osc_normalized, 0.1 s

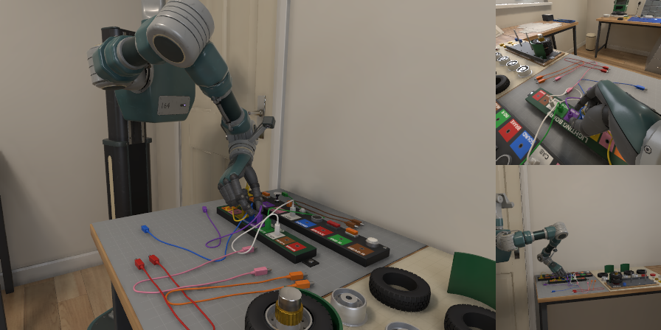R 491 -136 51, 60 -11 -80, -15 -99 3, 7, tips 15 31 125, 15 62 126, 6 44 74, -10 40 68, -21 39 59. Base. Camera 810 -708 293, -50 84 -21, 86 52 3

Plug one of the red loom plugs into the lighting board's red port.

[-0.040, 0.004, 0.049, 0.018, 0.039, 0.002, 0.86, 0.000, 0.000, 0.000, 0.000, 0.000, 0.000, 0.000, 0.000, 0.000, 0.000, 0.000, -0.011, 0.000, 0.000, 0.000, 0.000, 0.000, 0.000]
